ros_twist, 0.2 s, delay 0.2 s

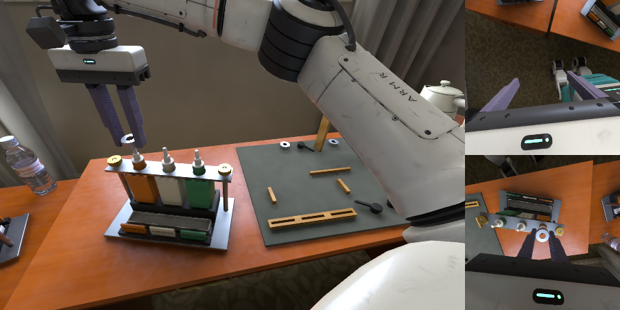R 539 -68 210, 1 0 -100, 65 76 0, 33. L 280 301 366, 0 0 -100, 0 -100 0, 128. Base. Head -34 37. Camera 142 -48 431, 66 -44 -61, -56 -83 0

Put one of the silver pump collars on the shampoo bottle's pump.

right_twist: {linear: {x: -0.001, y: 0.000, z: -0.003}, angular: {x: 0.00, y: 0.00, z: 0.00}}
right_gripper: {position: 0.000}
left_twist: {linear: {x: 0.000, y: 0.000, z: 0.000}, angular: {x: 0.00, y: 0.00, z: 0.00}}
left_gripper: {position: 0.128}
cmd_vel: {linear: {x: 0.000, y: 0.000}, angular: {z: 0.00}}
head: {pan: 0.00, tilt: 0.00}
